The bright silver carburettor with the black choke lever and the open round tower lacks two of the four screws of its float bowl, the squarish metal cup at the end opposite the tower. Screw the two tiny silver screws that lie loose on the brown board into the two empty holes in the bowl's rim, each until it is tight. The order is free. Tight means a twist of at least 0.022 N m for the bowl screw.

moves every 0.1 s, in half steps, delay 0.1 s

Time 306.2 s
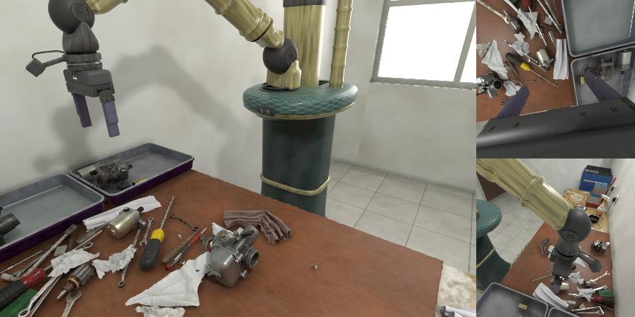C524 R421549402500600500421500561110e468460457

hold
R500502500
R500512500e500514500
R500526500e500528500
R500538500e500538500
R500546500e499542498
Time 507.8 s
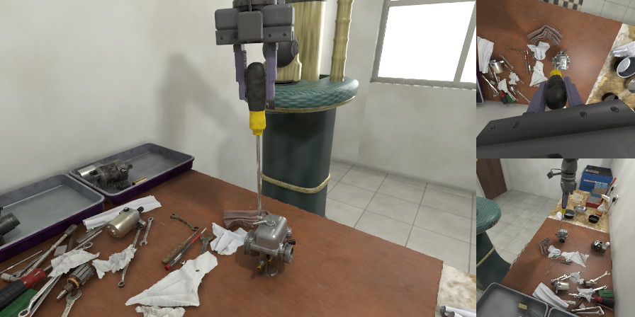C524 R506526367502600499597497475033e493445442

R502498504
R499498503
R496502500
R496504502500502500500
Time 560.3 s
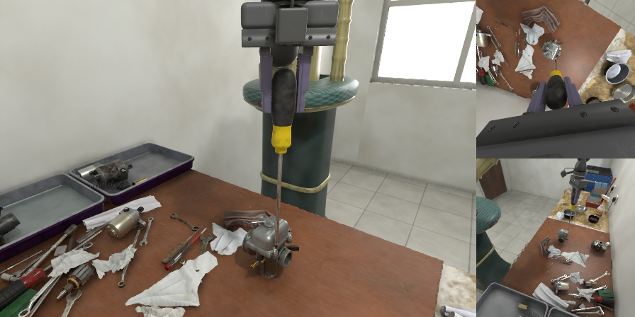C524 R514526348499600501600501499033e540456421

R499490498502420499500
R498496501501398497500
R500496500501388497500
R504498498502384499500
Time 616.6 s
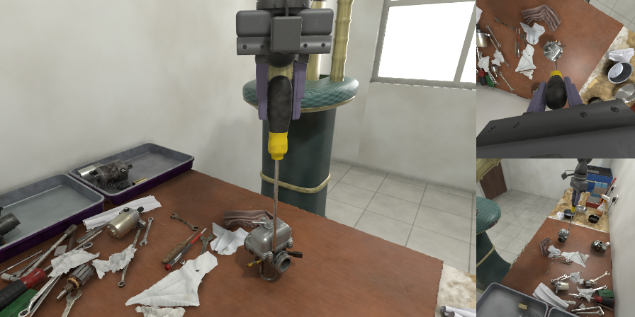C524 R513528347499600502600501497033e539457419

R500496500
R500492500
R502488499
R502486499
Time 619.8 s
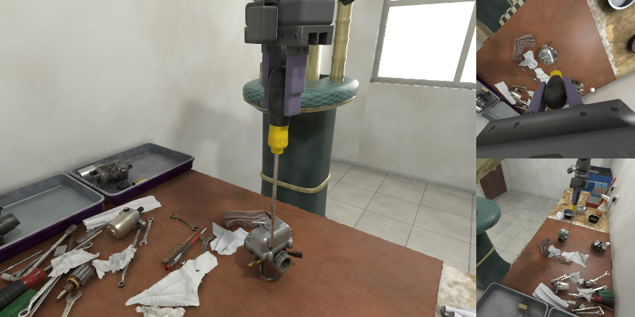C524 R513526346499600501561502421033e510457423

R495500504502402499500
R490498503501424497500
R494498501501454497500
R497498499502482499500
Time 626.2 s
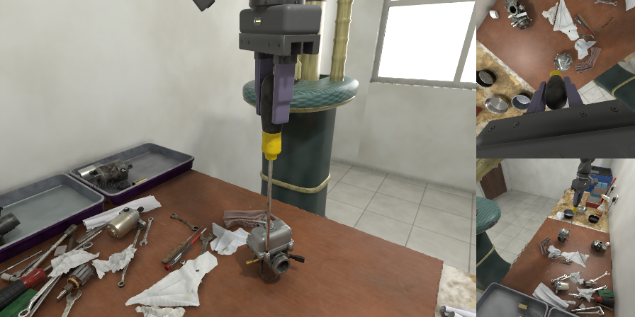C524 R510528345498600502459497591033e527457419

hold
hold
hold
R502496499
R502494499
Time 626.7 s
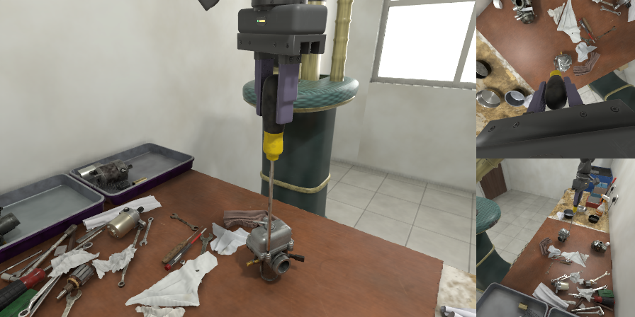C524 R510528344497600502447497585033e526457419

R502492499
R502488499
R503482496
R504480494
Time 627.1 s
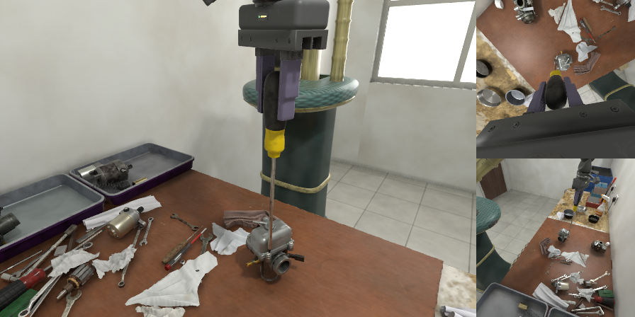C524 R511526344498600502447497585033e526457420

R503488496
hold
hold
hold
hold
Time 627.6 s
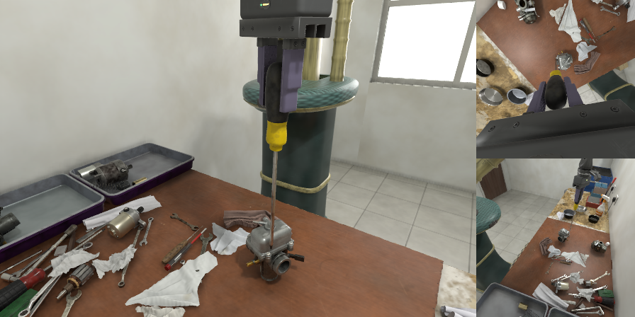C524 R511524343498600502447497585033e526457419

hold
R497498499
hold
hold
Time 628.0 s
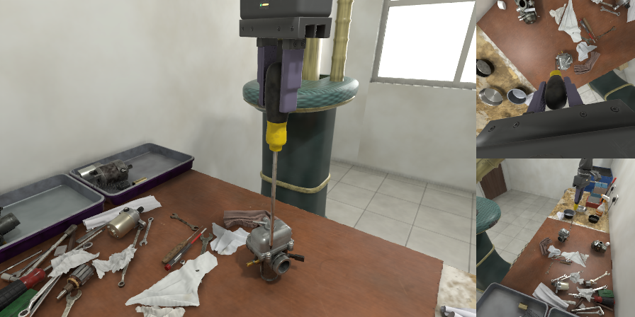C524 R511524343498600502447497585033e526458419

hold
hold
R503472501
R496450502500496500500
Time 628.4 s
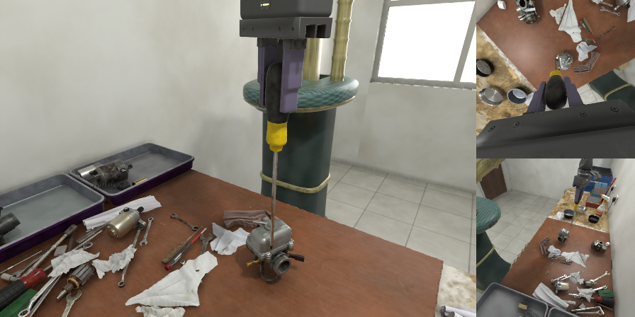C524 R512524343498600502447497585033e527458419

R492442515503484505500
R493450532506468513500
R489474554508452516500
R487502569511444519500
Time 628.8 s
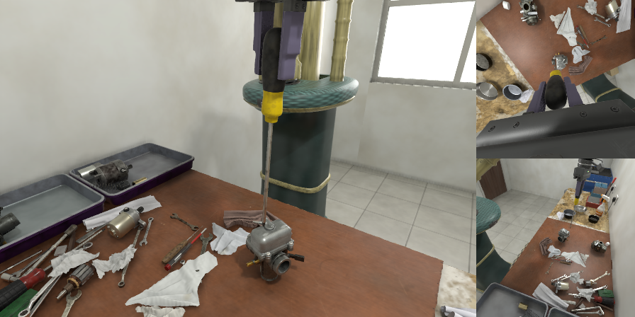C524 R510513346493600503437493577033e527454422

R485514574514442520500
R488518568519442520500
R491518569521442521500
R489516570523444520500
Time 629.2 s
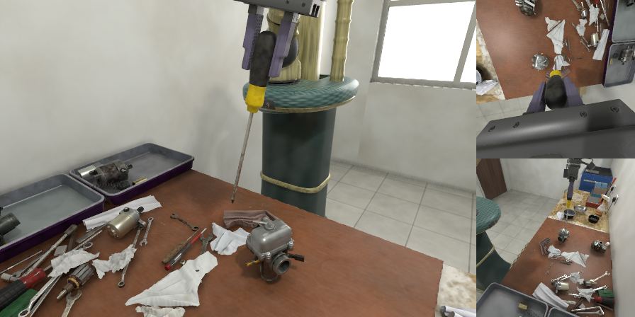C524 R507515361476597507412476542033e531441433

R483514570526444516500
R481514571528444516500
R485516570530446517500
R487516570533448517500
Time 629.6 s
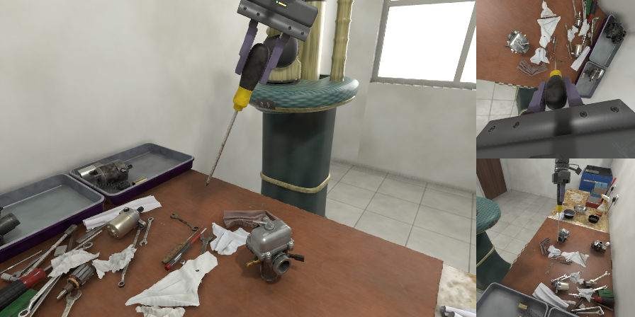C524 R503519377460591510408460496033e534434442

R487514569535450517500
R485514565538452515500
R485514570540452514500
R487516569543454515500
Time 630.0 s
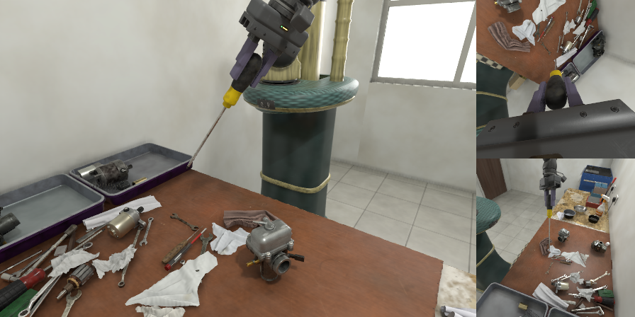C524 R500523392444582514425457451033e536430448

R487514570543456515500
R487514569545458514500
R485510570545460511500
R487512564545464511500
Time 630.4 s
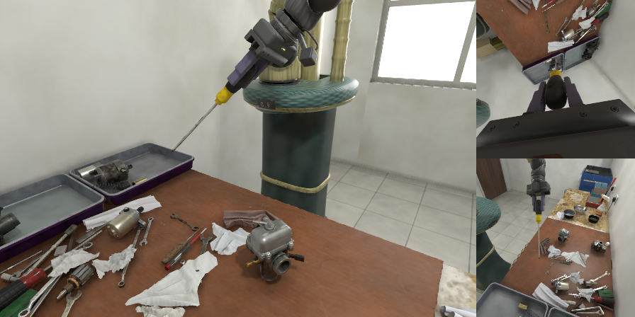C524 R497526407430569517452473416033e537428451

R491514555541470511500
R493510541533478508500
R495504522520488504500
R498500510
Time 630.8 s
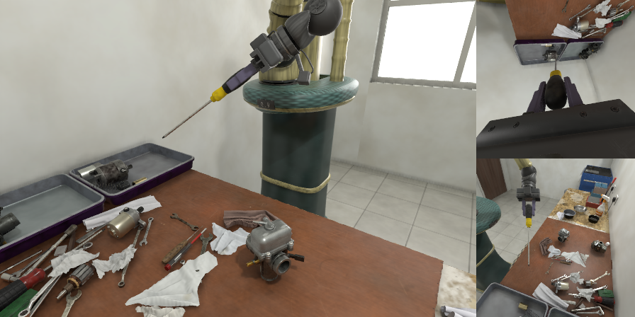C524 R494529419421558519475498403033e539429451

hold
R501498502
hold
R499504498e503506501
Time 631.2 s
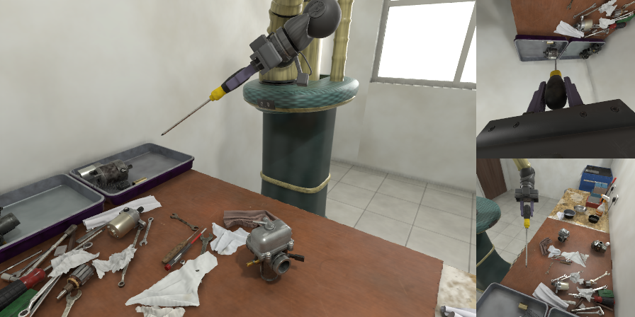C524 R494529421420557520477501403033e539429451

R502516499e503518501
R502528499e500530500
R500538500e499538498
R500546500e501544493
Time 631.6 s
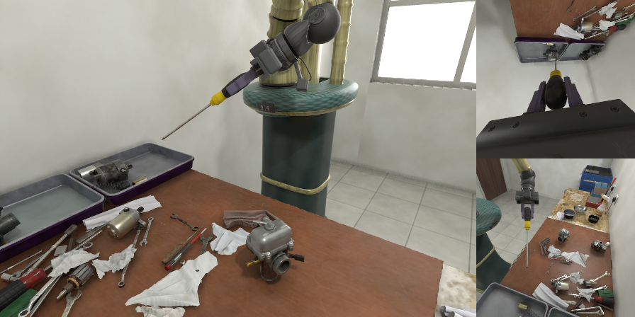C524 R494533420420557519477501403033e539432451

R500548500e503544492
R499544503e501542497
R499540503e498540501
R500538500e498540501
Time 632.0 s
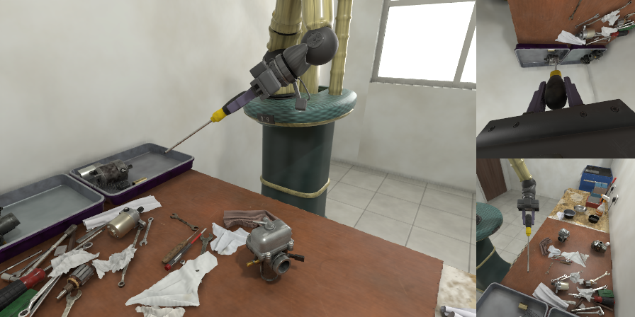C524 R494543420420557520477501403033e539442449

R502536499e501538502
R500536500e501538502
R500534500e499538503
R500540500e500540500
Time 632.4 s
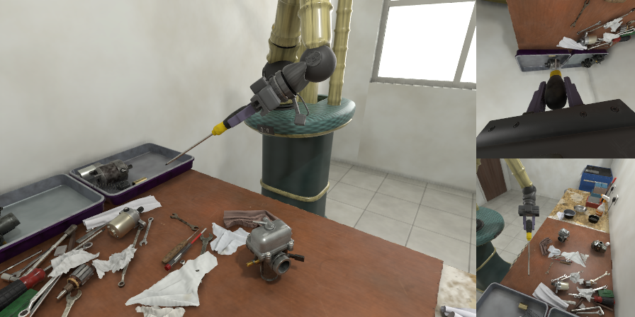C524 R494552420420557520477501403033e539451449

R500540500e502540499
R501538502e500540500
R504536503e501538502
R500536500e499538503
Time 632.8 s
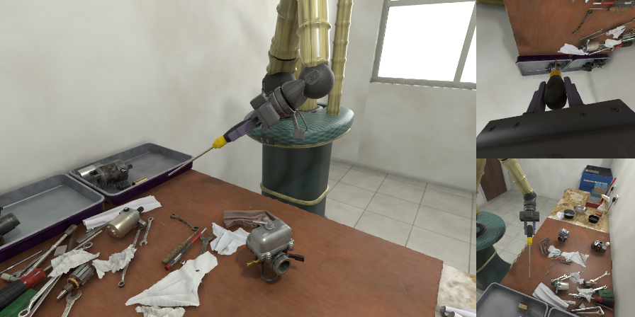C524 R494561420420557519477501403033e539460450

R497540499e498540501
R498536501e499540503
R498528501e498536510
R500514500e498522510
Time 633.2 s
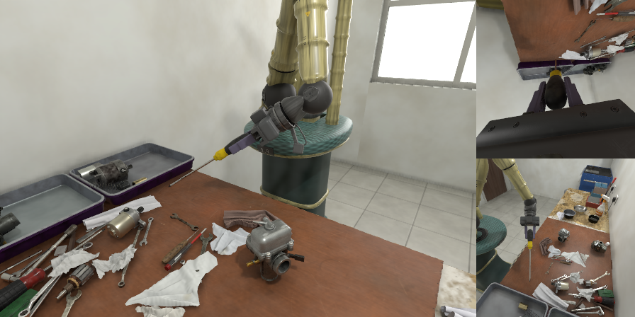C524 R494569420420557520476501403033e539468450

hold
hold
hold
hold
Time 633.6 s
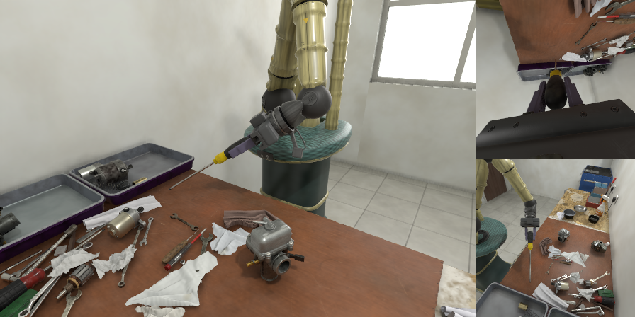C524 R494571420420557520477501403033e539471451

hold
R504510503498500501507
R507518501
R510526497
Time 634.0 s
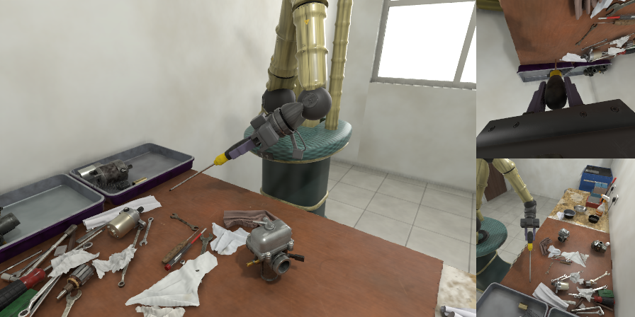C524 R494573421420557519476500403033e539471450

R515534499500498500500
R523546498
R532556493500500500507
R531566491
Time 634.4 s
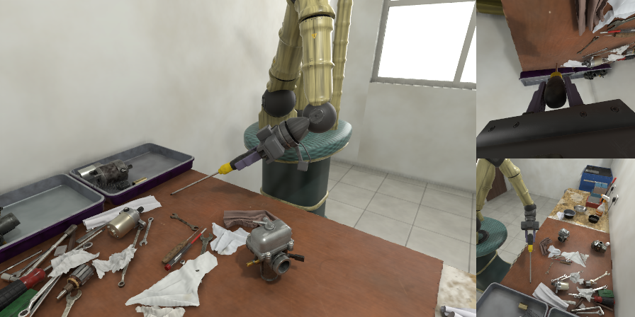C524 R498581420420557519477500403034e541476444

R527570491
R522568496
R518560496499500498500
R512552497
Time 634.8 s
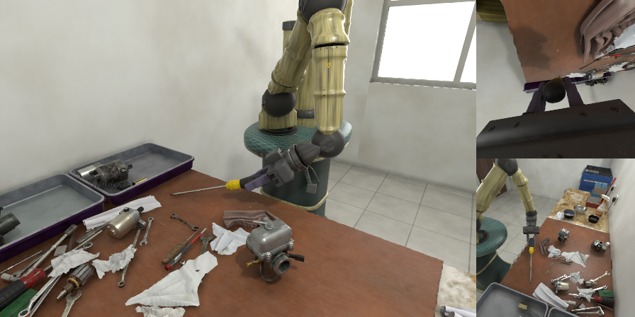C524 R504596418420557519477500403034e547486432

R508542498
R504532500
R503526501
R503520501
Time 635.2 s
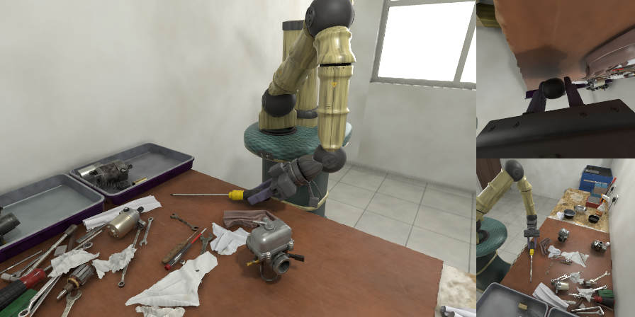C524 R505605418420557519477500403034e550494425

R503514501500500500518
hold
R500502500
hold
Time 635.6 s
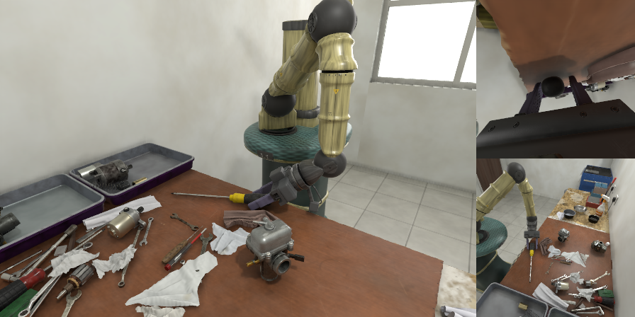C524 R506607418420557519477500403051e551497423

hold
hold
R498478501
R499452503498500496464
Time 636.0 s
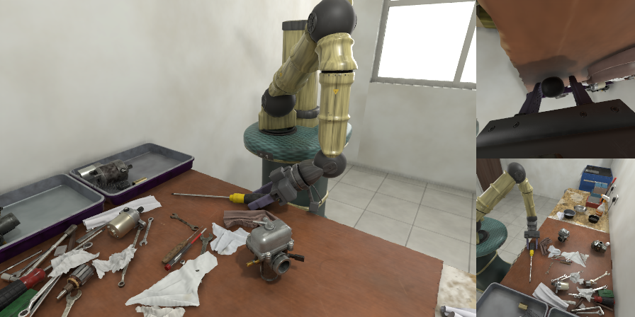C524 R506608418420557519477500403052e551497423

R489438505493498486500
R476438505488496470500
R464454508481496456500
R461474512477496449500
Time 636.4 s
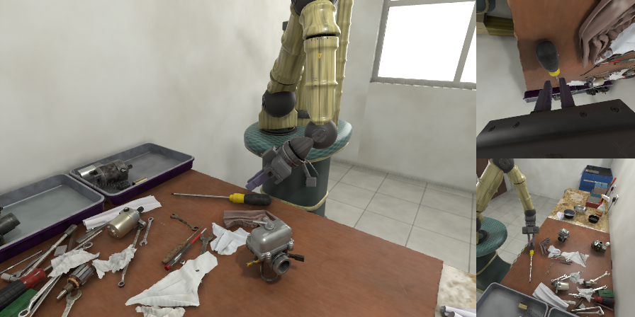C524 R503595419430570513479497402016e543482436

R463484511478494446500
R468488511478494446500
R475490508481496456500
R482492504485496469500
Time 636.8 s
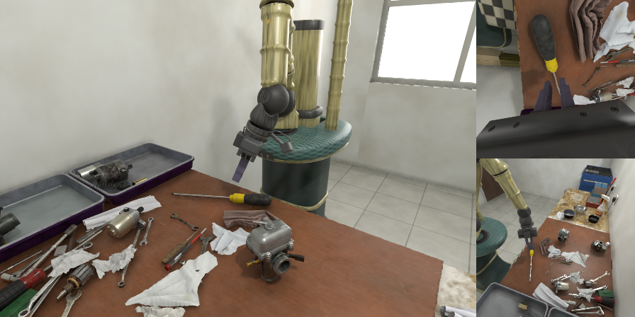C524 R495591422463593498479489403016e525468457

R486492502490496474500
R485492505490496476500e462494536
R485494505489496477500e461496534
R487496504490496478500e454500533
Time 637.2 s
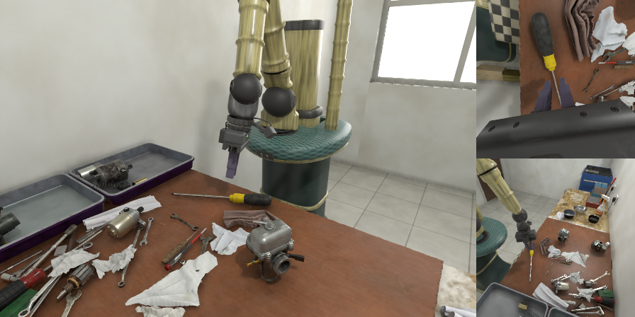C524 R491590422483598488479485403016e516465467

R485496505491498478500e446504535
R486498507490498476500e441506535
R487498504489496477500e441508535
R487504502490496480500e443512530
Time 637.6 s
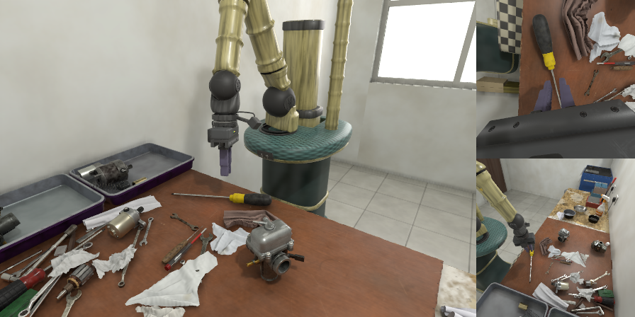C524 R488589423500598481477481404016e505466475

R492518502494498487500e450518511
R496528502497500493500e460518495
R500520500
R501506502
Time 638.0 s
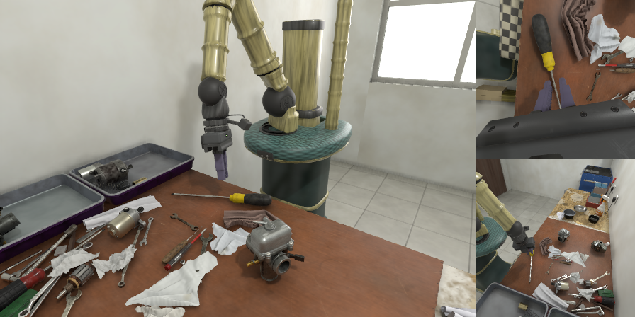C524 R487593423509597476477479405016e494469477

hold
hold
R500520500
R502538499500502500500
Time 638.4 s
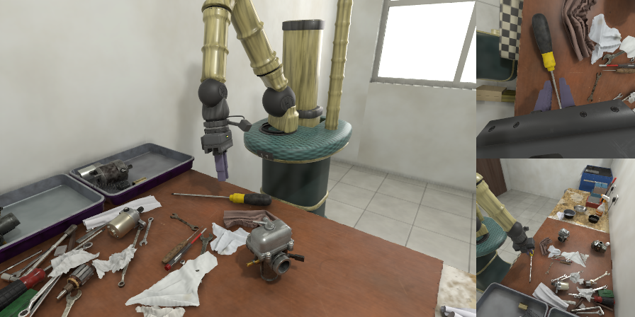C524 R487594423508597476477479405016e494470477

R502544499
R504540500500502500500
R507530501
R502524499
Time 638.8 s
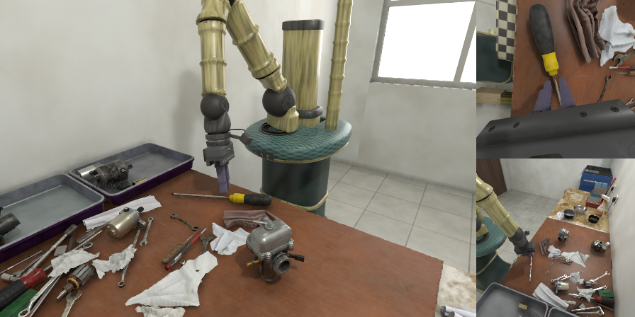C524 R488603423509597476476479405016e488474470

R499520498
R499516498
R499510498
R499508498
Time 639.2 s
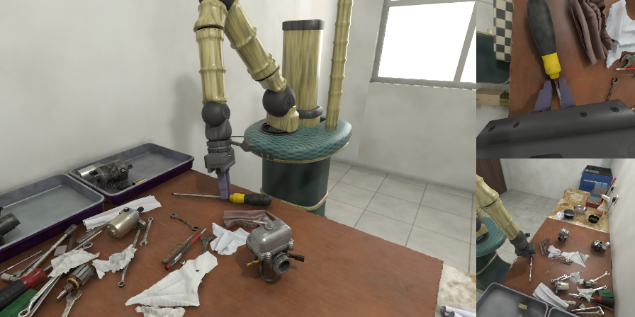C524 R488607423508597476475479405016e486477466

hold
hold
R502498499500500500484
hold
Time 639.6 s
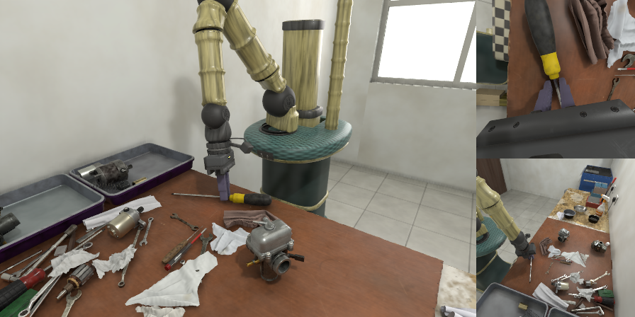C524 R488608423508597476475479405016e485478465

hold
hold
hold
hold
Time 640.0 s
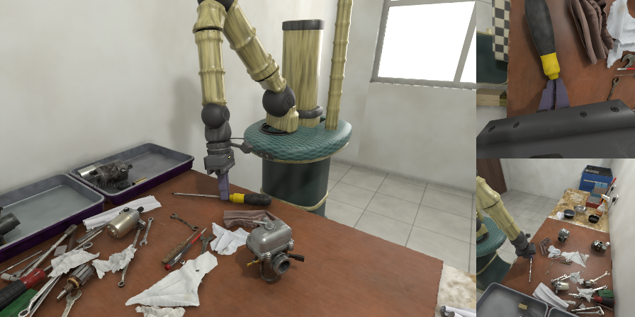C524 R488608423508597476475479405005e485478465

R500500500
R502500499
hold
R502496499
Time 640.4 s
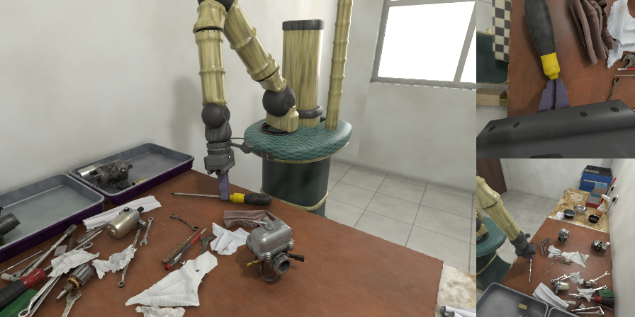C524 R488608423508597476475479405005e485478465

R501476502
R498452501500502500500
R488430494500510500500
R476422483502522499500
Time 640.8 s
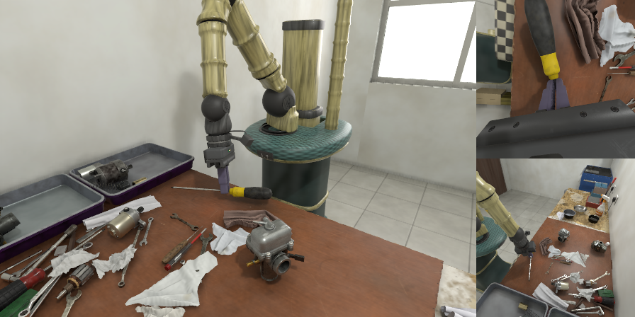C524 R487601422508597476474479406005e489475469

R459446466506540499500
R446474453506554499500
R440494445504562500500
R435502443503564501500
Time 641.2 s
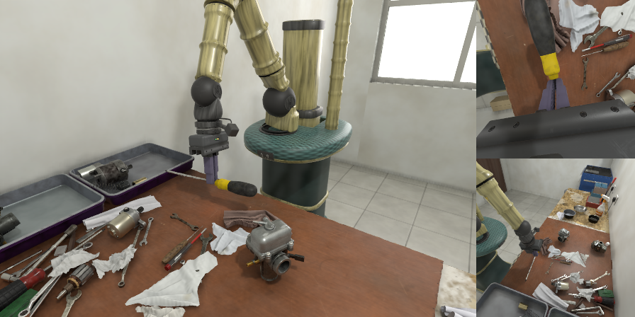C524 R478591414501598479445483419005e498470470

R433504444501564502500
R434502445499564503500
R436502446499562503500
R438506445497562504500
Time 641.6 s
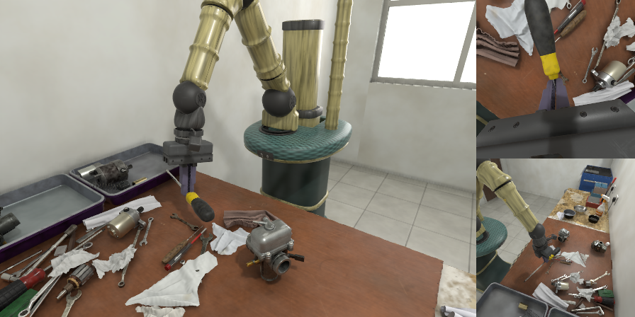C524 R463592402490598482413483454005e500475456

R440516449495560503500
R449526454493552503500
R466538467495534503500
R488544484496514502500
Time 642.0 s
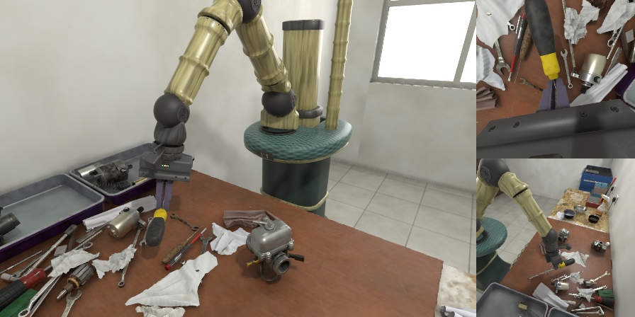C524 R451597391481597486402480494005e501484442

R498538496
R500530500
R500524500
R500518500
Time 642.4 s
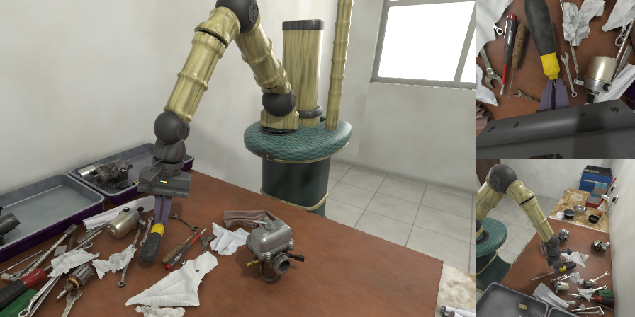C524 R450605390480597486402479498005e499489437

R499508503
hold
R501498502
hold
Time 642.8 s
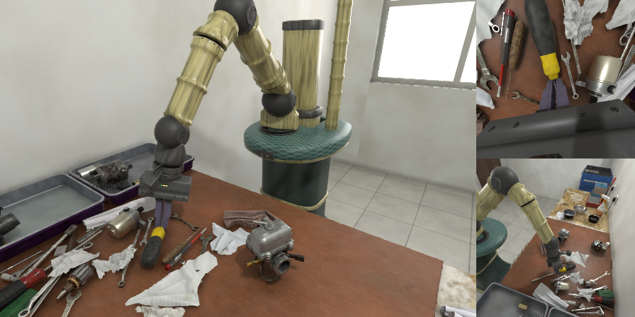C524 R450607390480597486402479498005e498490436

hold
R500500500
R500504500
R500506500
R500504500
R500502500
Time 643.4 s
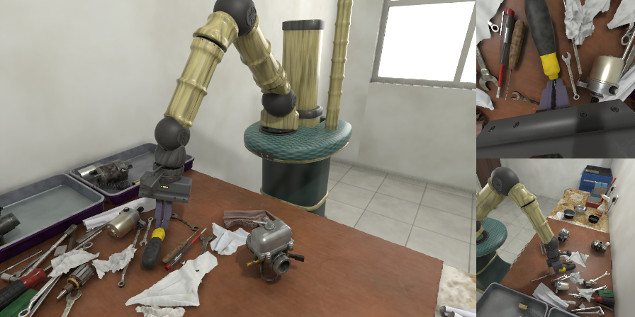C524 R450608390480597486402479498005e498491435

R500504500
R500504500
R500498500
hold
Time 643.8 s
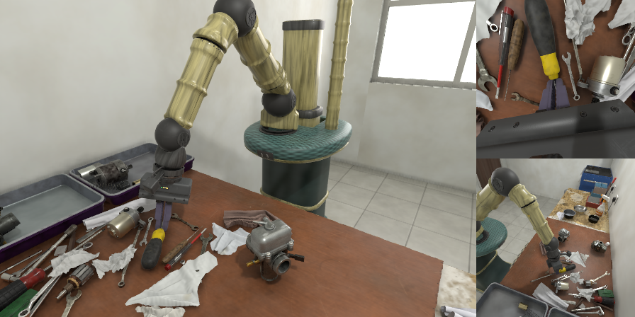C524 R450608390480597486402479498005e497491435

hold
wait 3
R501500502500500500511
hold
hold
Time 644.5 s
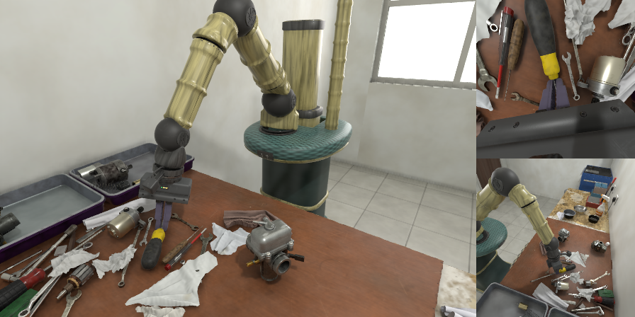C524 R450608390480597486402479498005e497491435

hold
R502490499
R503472501
R506446504
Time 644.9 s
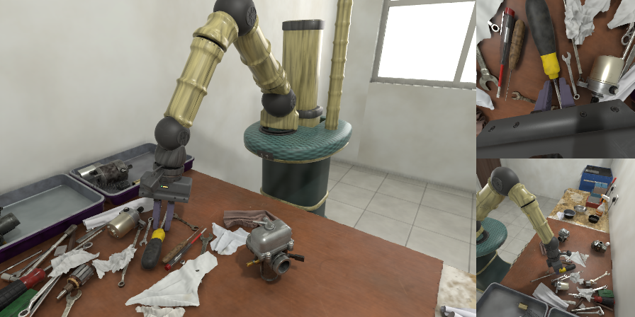C524 R450607390480597486402479498016e498491435

R510414506
R511414508
R504454505
R500492500
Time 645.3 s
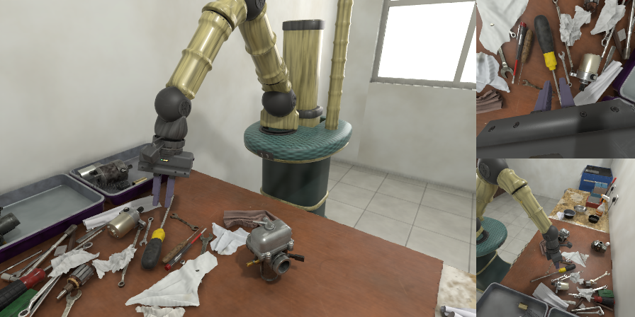C524 R452591391480597485402479498016e503482443

hold
hold
R501474502500500500540
R500446500500500500540
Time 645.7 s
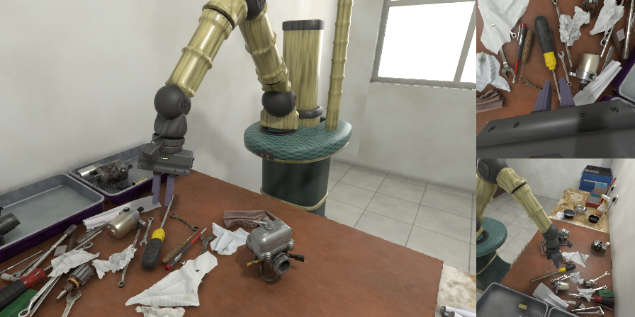C524 R452590391480597486402480498018e504482443

R504420498498502501540
R512412497497506504540
R540430485492516506540
R568458471485528510527
